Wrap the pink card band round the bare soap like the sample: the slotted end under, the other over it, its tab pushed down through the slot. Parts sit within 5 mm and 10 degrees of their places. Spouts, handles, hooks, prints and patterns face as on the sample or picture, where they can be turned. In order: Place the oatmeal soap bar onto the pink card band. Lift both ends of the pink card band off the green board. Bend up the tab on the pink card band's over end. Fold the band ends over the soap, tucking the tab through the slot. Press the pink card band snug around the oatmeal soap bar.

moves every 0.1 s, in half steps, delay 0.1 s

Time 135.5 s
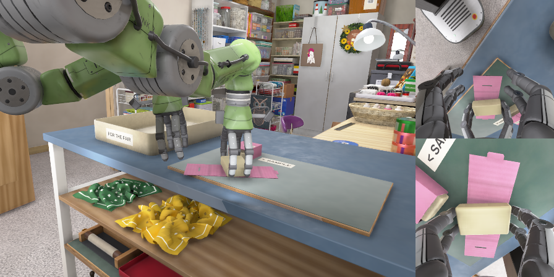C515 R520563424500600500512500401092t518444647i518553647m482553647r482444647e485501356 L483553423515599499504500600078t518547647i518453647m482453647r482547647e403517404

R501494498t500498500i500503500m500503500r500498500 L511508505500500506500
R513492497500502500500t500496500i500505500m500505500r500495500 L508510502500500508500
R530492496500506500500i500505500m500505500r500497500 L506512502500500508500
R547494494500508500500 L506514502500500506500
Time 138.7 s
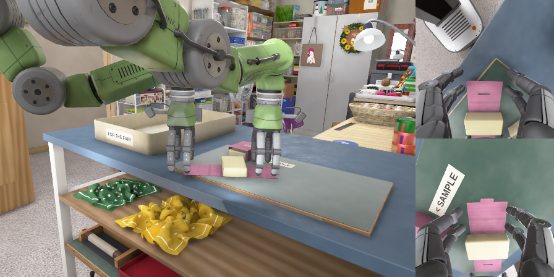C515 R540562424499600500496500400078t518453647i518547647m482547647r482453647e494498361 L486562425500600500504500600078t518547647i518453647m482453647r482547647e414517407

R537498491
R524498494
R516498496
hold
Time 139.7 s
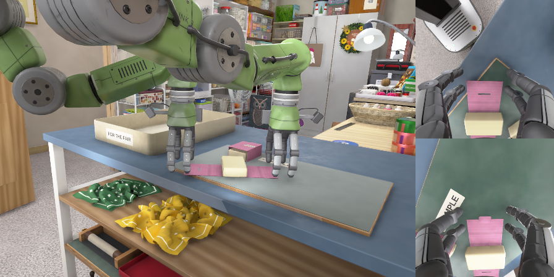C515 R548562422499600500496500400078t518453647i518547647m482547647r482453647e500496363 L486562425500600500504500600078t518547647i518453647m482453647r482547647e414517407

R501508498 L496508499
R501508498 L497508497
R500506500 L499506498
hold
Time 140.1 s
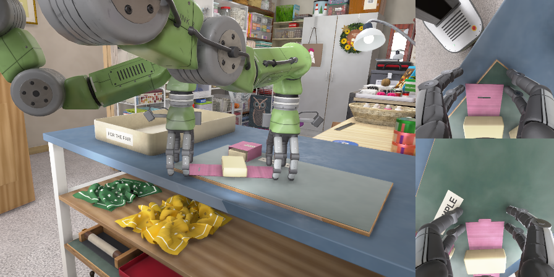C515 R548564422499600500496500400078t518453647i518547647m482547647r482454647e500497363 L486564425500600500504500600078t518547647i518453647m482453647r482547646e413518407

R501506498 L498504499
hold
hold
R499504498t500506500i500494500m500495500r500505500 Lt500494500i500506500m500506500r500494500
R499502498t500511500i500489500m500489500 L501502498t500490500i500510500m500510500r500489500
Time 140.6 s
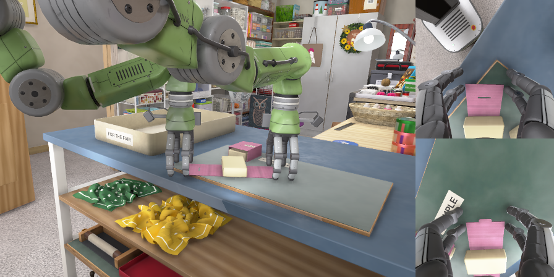C515 R548564423499600500496500400079t518453647i518548647m482547647r482454646e500497363 L486564425500600501504499600077t518547647i518453647m482453647r482547646e413518407

R497502497 L501500498t500496500i500505500m500505500r500493501
Rt500504500i500495500m500495500r500505500 L501500498t500494499i500509499m500509499r500487499
R494500498t500502500i500496500m500496500r500505500 L499500498t500493499i500511499m500511499r500486499
Rm500501500r500505500 L499500498t500491499i500512499m500512499r500485499
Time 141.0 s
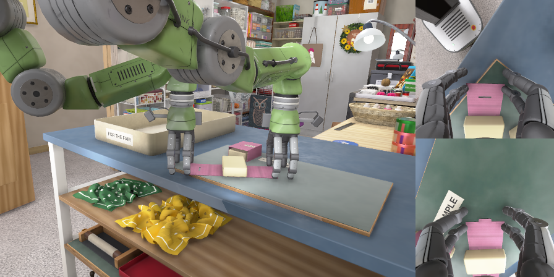C515 R548564423500600500496500400062t518462647i518540647m482540647r482458646e500497363 L486564425500600500504500600059t518538646i518463646m482462646r482541646e413518407

Ri500499500m500498500r500501500 Lt500493499i500509498m500513498r500484498
Rt500505499i500494499m500493499r500506500 L499500498500500500500t500503501i500494501m500502500r500495500
Rt500509498i500488498m500486498r500512499 Lr500495500
Rt500509498i500487498m500485498r500513498 Lr500494500
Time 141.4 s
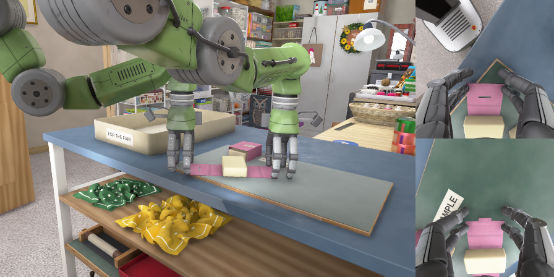C515 R548564423500600500496500400054t518466646i518536646m482539647r482461646e500497363 L486564425500600500504500600048t518533646i518469646m482462646r482541647e413518407

R499498498t500496501i500503501m500497500r500503500 Lr500493500
R499496498m500496500r500504500 L501496498m500503500r500492500
R498494499t500493501 L501492498r500492500
Rm500495500r500505500 Lm500505500r500492500
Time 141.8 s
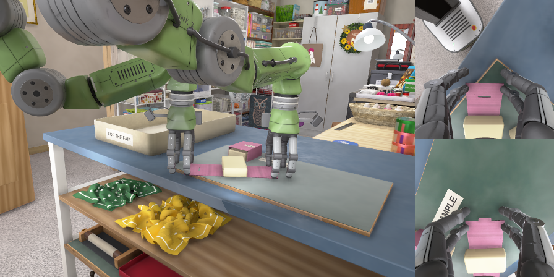C515 R548563422499600500496500400053t518465647i518534646m482539647r482461647e500497362 L486563425500600500504500600056t518536647i518464647m482461647r482539647e413518407

Rr500505500 Lr500492499
Rm500494500 Lm500506500r500492499
R499496498m500493499r500506500 L499496498m500507500r500492499
R499492498 L499490498m500508499r500491499
R498488499m500492499r500507499 L501484498
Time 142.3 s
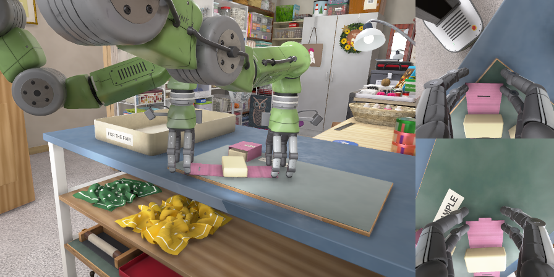C515 R548563423499600500496500400056t518464647i518536647m482539647r482461647e499497363 L486563425500600500504500600056t518536647i518464647m482460647r482538647e414518407

R496484499 L502480499m500509499
R494480498m500491499r500508499 L504474499m500510499r500490498
R492478498 L506470500m500510498
R490476499m500490499r500509499 L509470498m500511498
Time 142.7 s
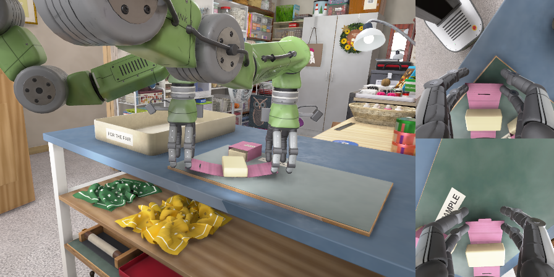C515 R547560423500600500496500400056t518464647i518536647m482539647r482461647e499496362 L487558425500600500504500600056t518536647i518464647m482460647r482538647e415516407

R490476499 L511470497m500512498r500489498
R488478499m500489498r500510498e499498502 L513470497m500512498e517478505
R486480498 L517472498m500513498
R484480500m500488498r500511498 L519474499r500488498
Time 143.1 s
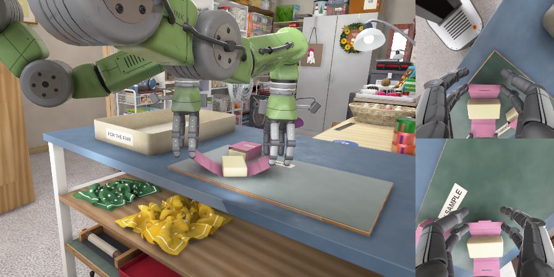C515 R545554423500600500496500400056t518464647i518536647m482539647r482461647e498495362 L490551425500600500504500600056t518536647i518464647m482461647r482539647e419511408

R482482499 L519476497m500514498r500487498
R485484500m500488498r500512498 L519480497
R488490499m500487498r500513498 L515486498m500515498
R492492500 L509492498m500515497r500486497
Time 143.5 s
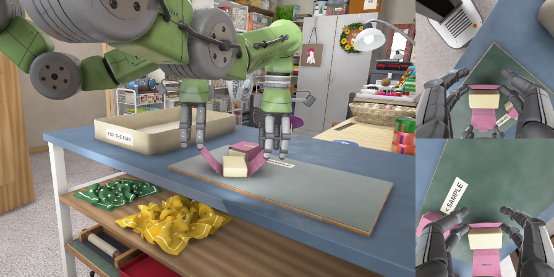C515 R542551423500600500496500400056t518464647i518536647m482539647r482461647e496495361 L495547425500600500504500600056t518536647i518464647m482461647r482539647e424509409

R494496498r500514498 Lm500516497
Rm500486498 Lr500485497
Rm500486497r500515498 L498498499m500516497r500484497
Rt500498500i500502500m500487498r500514498 Lt500502500i500498500m500515497r500485497
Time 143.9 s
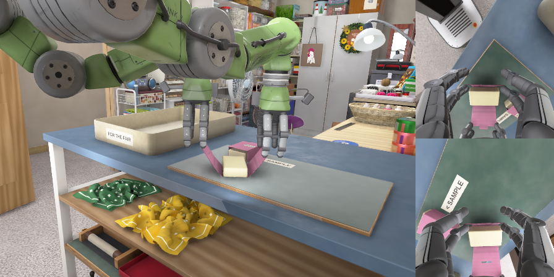C515 R541551423500600500496500400056t518464647i518536647m482539647r482461647e496495361 L496546424500600500504500600056t518536647i518464647m482461647r482539647e424509409

R501500498t500492500i500508500m500493498r500508499 L496500499t500508500i500493500m500509498r500491498
Rt500489500i500511500m500498499r500503499 Lt500513500i500488500m500503499r500498499
R503500497501500498500m500499499r500501500 L494502498i500489500m500501500r500500499
R503502497m500501500r500499500 L492504500m500498501r500502500e494496498
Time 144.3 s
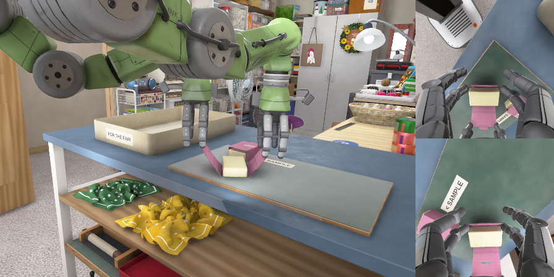C515 R541551423499600500496500400070t518457647i518542647m482539646r482461647e496495361 L495546425500600500504500600070t518544647i518458647m482461646r482539646e424509409

R503504497m500502500r500498500e502500501 L490506499m500494501r500506501e488492497
R504504499m500505500r500496500e505504503 L488506499m500491500r500509501
R506506500m500507500r500493500e507504504 L488508499m500492500r500508501
R509506498 L488510499r500505500e490502497
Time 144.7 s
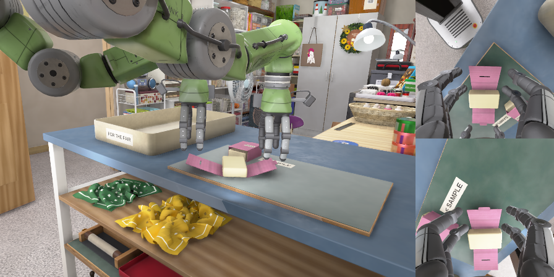C515 R542552423500600500496500400078t518453647i518547647m482541646r482459647e496495361 L493548425500600500504500600082t518549647i518451647m482456647r482544647e422508409

R509508498m500504500r500496500 L488512499m500497500e488500497
R507508498r500498500 L488512499e490502497
R503506497 L490508499e492502498
R501500498
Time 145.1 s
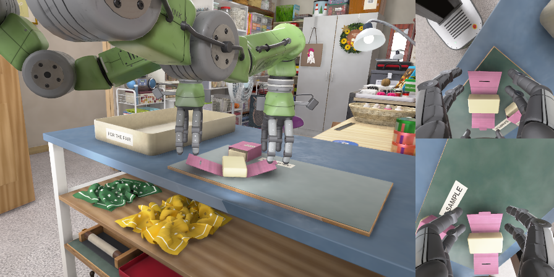C515 R544554423500600500496500400078t518452647i518547647m482547646r482453647e497496361 L491550425500600500504500600082t518549647i518451647m482451647r482549647e419509408

hold
hold
R508500494t500501500i500499500m500498500r500501500 L507498498499500496500t500498500i500501500m500501500r500499500
R517500490t500507500i500493500m500492500r500507500 L513498497500500492500t500493500i500506500m500506500r500494500
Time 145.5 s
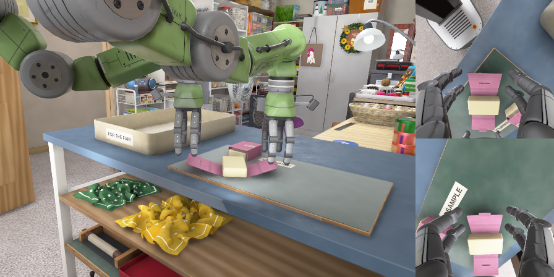C515 R545554422500600500496500400078t518453647i518547647m482547646r482453647e498496361 L491551425501600500504500600082t518549647i518451647m482451647r482549647e418509408

R521500489t500512500i500488500m500487500r500512500 L526500496499500487500t500488500i500512500m500511500r500489500
R520502489t500511500i500488500m500487500r500512500 L538500498498500483500i500512500m500511500r500489500
R521506485t500507500i500493500m500494500r500507500 L550500497499500479500t500496500i500510500m500510500r500490500
R523508483t500504499i500494499m500494499r500506499 L559500495500500477500t500496500i500505500m500505500r500495500
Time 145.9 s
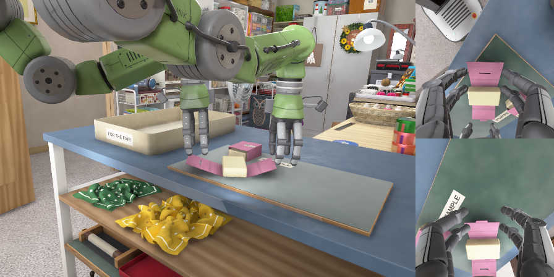C515 R550555420500600500496500400056t518464647i518536647m482534646r482464647e499495361 L498551425511599499504500600060t518538647i518462647m482461647r482539647e419512408

R519512484499500502500t500502500i500498500m500498500r500502500 L567500495500500475500t500497499
R510516484501500504500i500498500r500502500 L572502494498500475500t500493499i500508499m500508499r500492499
R505520487500500506500t500505499i500493499m500494499r500507499 L569504496498500475500t500499500i500502500m500502500r500498500
R503522488501500511500t500501500i500499500m500500501r500501500 L567504497498500477500i500499500
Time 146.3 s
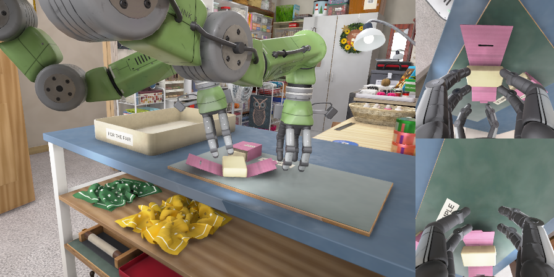C515 R553558417498600500496500400049t518467646i518532646m482532646r482468646e502496360 L514552424528596499504500600048t518533646i518468646m482468646r482532646e424516409

R500518492502500515500t500504499i500494499m500495499r500506499 L559506497499500479500t500501500i500497500m500497500
R495514497502500517500t500500501i500501501m500501501r500499501 L549508496500500484500r500502500
R494504498501500521500 L540508496499500487500m500499500
R497498497500500523500m500502501 L538510498500500492500
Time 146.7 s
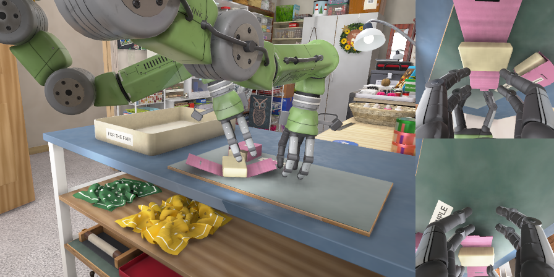C515 R553562416486599501496500400043t518470646i518529646m482529646r482471646e506495361 L526553423540592498504500600051t518534646i518466647m482466647r482534647e428517410

R496494499502500525500 L534514497
R496492499502500525500i500501500r500499500 L532516496
R498490499502500525500 L526518496
R496488499502500523500 L519516499
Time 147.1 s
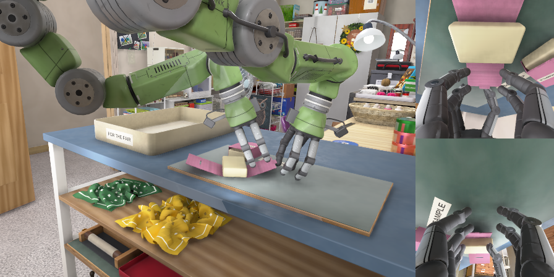C515 R552561416465594501496500400045t518469647i518530647m482530647r482470647e516488365 L535557423542591498504500600052t518534646i518466646m482466647r482534647e435517411

R494488498502500517500 L508510500
R492488498501500513500 L502504499
R490488497500500508500e509496504 L498500499
R490490499501500504500e502506501
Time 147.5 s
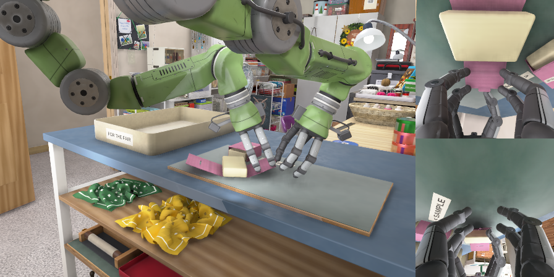C515 R551559416456590502496500400045t518469647i518530647m482530647r482469647e520485367 L537559423542591498504500600052t518534646i518466646m482466647r482534647e436518411

R490496499e498506499
R490498499e498502501
Re498500501 L498498499
R498498499501500498500 L496496499
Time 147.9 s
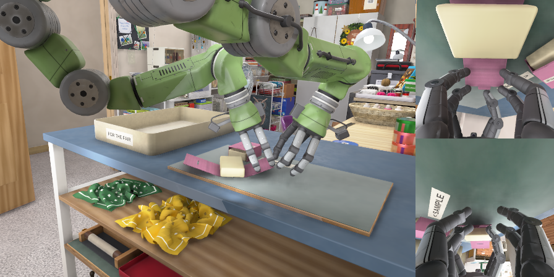C515 R549558416455589502496500400045t518469647i518530647m482530647r482469647e519486366 L536559423542591498504500600052t518534646i518466646m482466647r482534647e436518411

R509500498500500492500 L496494499
R515502498499500487500 L496492499
R509500498499500489500
hold
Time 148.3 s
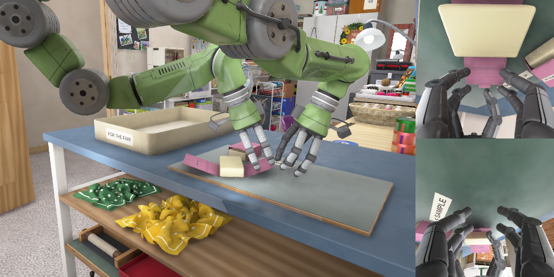C515 R552559416460592502495500400045t518469647i518530647m482530647r482469647e518487366 L536557423542591498504500600052t518534646i518466646m482466647r482534647e435518411

hold
hold
R498500499 L496500499t500503500i500497500m500497500r500503500
L494500500499500502500t500509500i500491500m500492500r500508500
R496502499 L492502500t500511500i500489500m500489500r500510500
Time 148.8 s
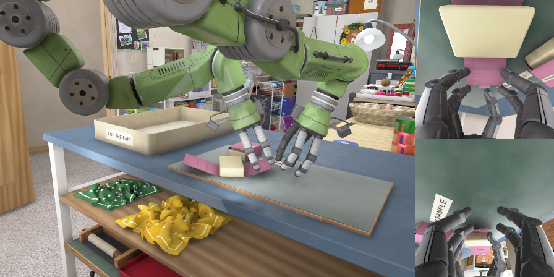C515 R552559416461592502496500400045t518469647i518530647m482530647r482469647e518487366 L536558423542591498504500600055t518535646i518465646m482465647r482535647e435518411

R494502498 L492504500501500502500i500492500m500492500r500508500
R494502498 L492506500501500504500
R496500499501500498500 L496506499
R496500499 L498506499501500504500
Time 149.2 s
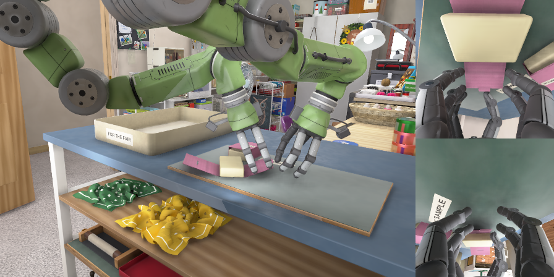C515 R551559416461592502496500400045t518469647i518530647m482530647r482469647e517488366 L534559423540592498504500600073t518545646i518456647m482456647r482544647e435518411

R496502499 L498506499501500504500
R496502499 L498504499
R496500499501500498500 L498504499
hold
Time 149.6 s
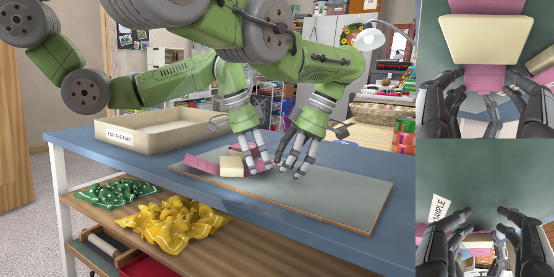C515 R551560416462593502496500400045t518469647i518530647m482530647r482469647e517489365 L534560423538593499504500600074t518545646i518455647m482456647r482545647e436517411

hold
hold
L501500498t500494500i500505500m500505500r500495500
hold
R496500499499500502500 L498500499t500495500i500505500m500505500r500495500
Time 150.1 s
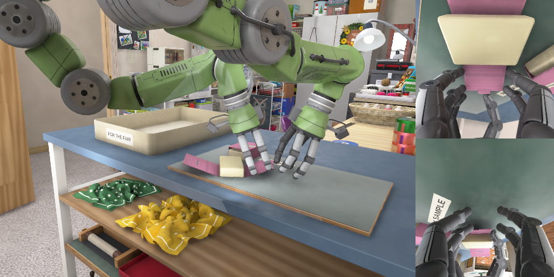C515 R551560416463593502496500400045t518469647i518530647m482530647r482469647e516489365 L535561423538593499504500600069t518542646i518457647m482458647r482543647e436518411

Lt500496500i500505500m500505500r500495500
R496498499499500502500 L498498499i500504500
R494498498 L498496499t500493500i500510499m500510499r500490499
R494498498501500502500 L496496499t500489499i500515498m500515498r500485498
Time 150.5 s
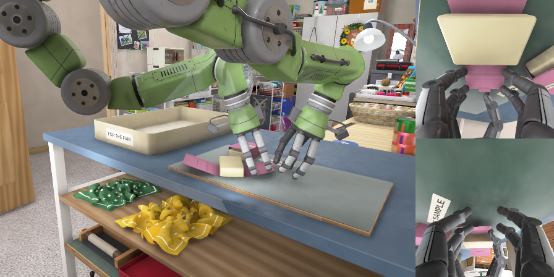C515 R551560416462592502496500400045t518469647i518530647m482530647r482469647e517489366 L535561423538593499504500600060t518537646i518461647m482462647r482538647e436518411

R492496498501500504500 L496494499499500496500t500490499i500514498m500512498r500488498
R492492498500500506500 L496494499t500493499i500511499m500503500r500497500
R494490500500500508500 L496496501499500496500t500495499i500508499m500495501r500505501
R494490500500500508500 Lt500496499i500506499m500493501r500507501
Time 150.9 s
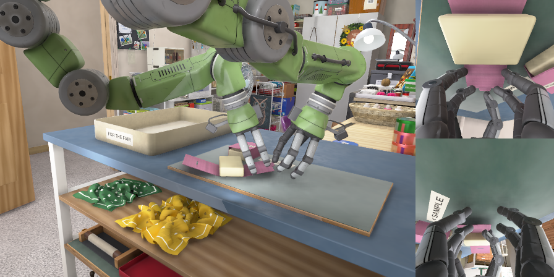C515 R549559416458591502496500400045t518469647i518530647m482530647r482469647e518487366 L534560423540592498504500600059t518537647i518462647m482474645r482526645e434518411

R492490498 L498498499t500497499i500505499m500493500r500507500
R492494498501500502500 Lt500498499i500504499m500495500r500505500
R492496498 Lt500498500i500503500m500496501r500504501
Lt500499500i500502500
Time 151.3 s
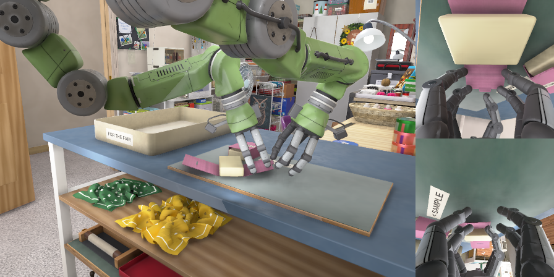C515 R548558416455589502496500400045t518469647i518530647m482530647r482469647e518487366 L534560423540591498504500600060t518537646i518462647m482467646r482533646e434518411

Lm500498500r500502500
R506502500500500494500
R513502499499500489500 Lt500498500i500503500
R509500498 Lt500497500i500505500m500502500r500498500
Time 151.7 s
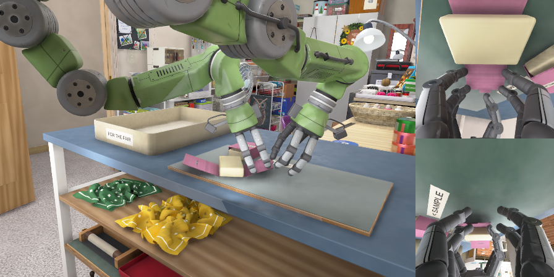C515 R549558416456590502496500400045t518469647i518530647m482530647r482469647e518487366 L534560423540591498504500600060t518537646i518462647m482465646r482536646e434518411

R502498499499500496500 Lt500496500i500506500m500504500r500496500
R499498498501500498500 Li500506499
Li500505499m500501500r500499500
R498500499 Lt500498500i500503499m500498500r500502500
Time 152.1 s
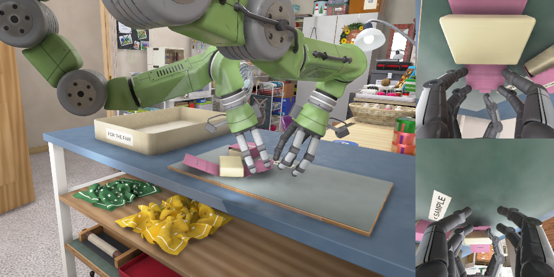C515 R550558416459591502496500400045t518469647i518530647m482530647r482469647e517488366 L534560423540591498504500600059t518537647i518462647m482467646r482533646e434518411

R498504499
R496508499 Li500502500m500497500r500503500
R494508498 Lt500499500
R494504498 Lm500498500r500502500
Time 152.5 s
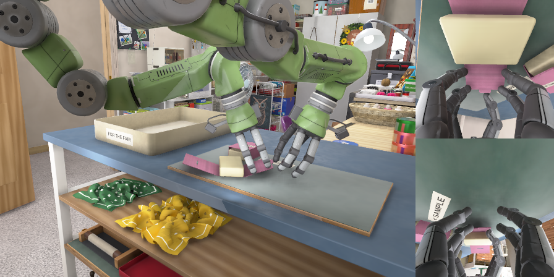C515 R550560416459591502496500400045t518469647i518530647m482530647r482469647e517488366 L534560423540591498504500600060t518537647i518462647m482466646r482535646e434518411

R494498498499500504500 Li500501500
R492494500500500506500 Li500502499
R492492500500500506500 Lt500498499i500503499m500501500r500499500
R492494498500500506500 Lt500497499i500504499m500502500r500498500
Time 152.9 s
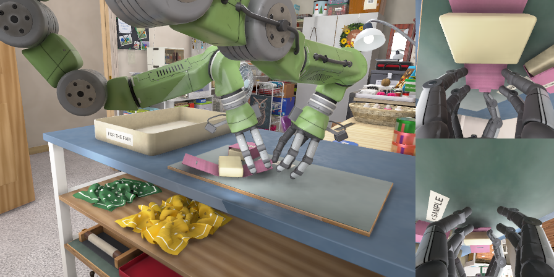C515 R549560416457590502496500400045t518469647i518530647m482530647r482470647e518488366 L534560423540591498504500600060t518537647i518462647m482464646r482536646e434518411

R492494498 Li500505500m500503500r500497500
Lt500496500i500506500m500504500r500496500
R494498498 Lt500496500i500506500r500496500
Lt500502500i500499500m500497500r500503500
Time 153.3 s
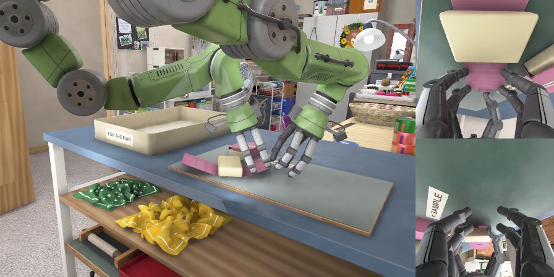C515 R548559416455589502495500400045t518469647i518530647m482530647r482469647e518487366 L534560423540591498504500600054t518535646i518465646m482466646r482534646e434518411

Li500497500
Li500496500m500495500r500505500
Li500496500r500504500
L498498499i500497501m500499501r500503501
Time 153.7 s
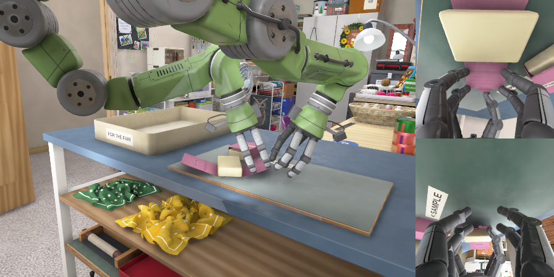C515 R548559416455589502495500400045t518469647i518530647m482530647r482469647e518487366 L534560423540591498504500600056t518536646i518464646m482464646r482536646e434518411

hold
hold
R496498499 Li500501500
Lm500500499
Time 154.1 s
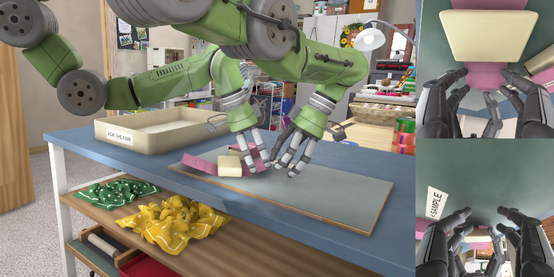C515 R548559416455589502495500400045t518469647i518530647m482530647r482469647e518487366 L534559423540591498504500600059t518536646i518462647m482463647r482538647e434518411

Rr500501500 Li500502499
Rr500501499 Lr500499500
Lt500502500i500499500m500498500r500501500
R500498500 L498498499t500507500i500493500m500493500r500508499
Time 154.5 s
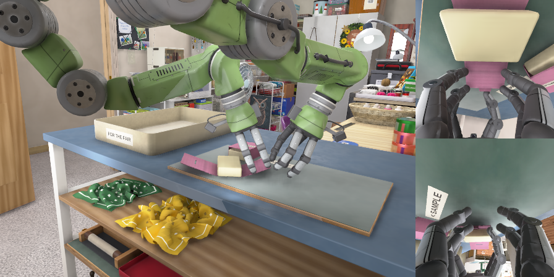C515 R548559416455589502495500400045t518469647i518530647m482530647r482469647e518487366 L534559423540591498504500600057t518537646i518463646m482464646r482538647e434518411

R504498499501500498500 L496496499499500502500t500512500i500485500m500487500r500515499
R506500500 L494496500i500486500r500516499
R504500499499500496500r500500501 L494496500501500504500t500506500i500493500m500493500r500507500
R502500499r500499501 L494498500i500499500r500500501
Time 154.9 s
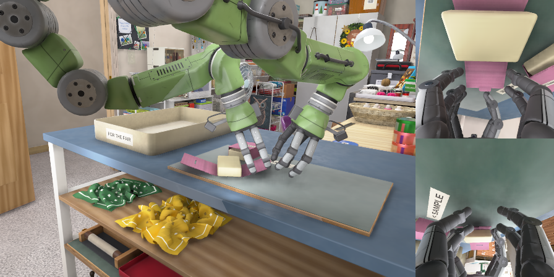C515 R549559416455590502495500400045t518469647i518530647m482530647r482470646e519487366 L533559423539592498504500600082t518548646i518450647m482452646r482552646e435518411

L496500501501502504500r500497500
R499500498 L496504499500502506500
R499502498501502498500 L498504499500500506500r500499500
L502506501501500504500
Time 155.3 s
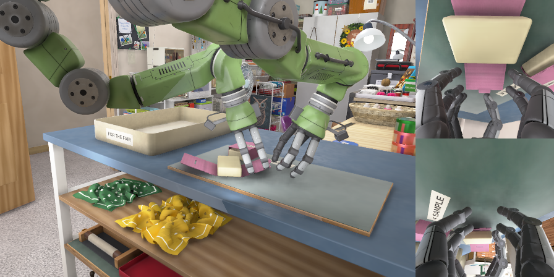C515 R550559416457590502495500400045t518469647i518530647m482530647r482469647e519487367 L533559423536593498505500600083t518549646i518450647m482451646r482550646e436517411

R498502499501500498500 L502508499501500504500
L502506499499500504500
hold
L498500499
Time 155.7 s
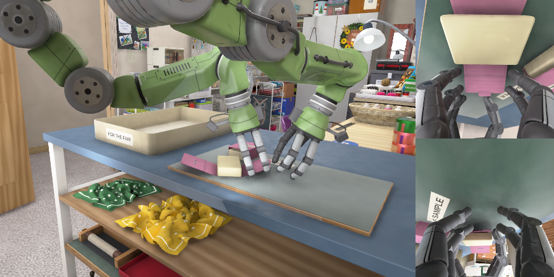C515 R550560416458591502495500400045t518469647i518530647m482530647r482469647e518488366 L533561423533595498505500600083t518549646i518450647m482451646r482550647e438517411

hold
hold
hold
R497498497 Lt500497500i500504500m500504500r500496500
R496498499 Lt500496500i500505500m500505500r500495500
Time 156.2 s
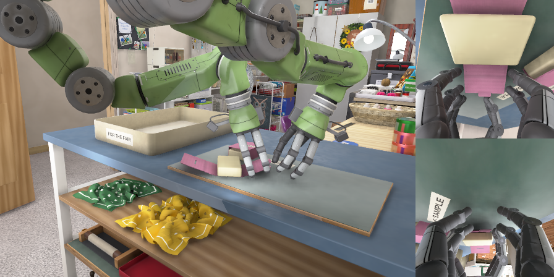C515 R550560416458591502495500400045t518469647i518530647m482530647r482469647e518488366 L533561423533595498505501600083t518549646i518450647m482451646r482550647e438517411

R494498498 Lt500496500i500505500m500505500r500495500
R494498498499500502500 L498498499i500504500r500496500
L498498499501500498500t500501500i500502500r500498500
R496498499 L496498499501500496500t500497500i500507500m500508500r500492500
